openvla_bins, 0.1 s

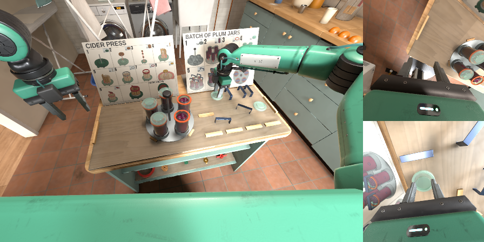R 195 -154 729, 0 60 80, 20 79 -58, 41. L -328 -30 411, 0 60 80, 85 -41 32, 57. Camera 540, 0 -60 -80

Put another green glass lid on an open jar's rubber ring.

120 129 114 128 128 128 35 128 128 128 128 128 128 133
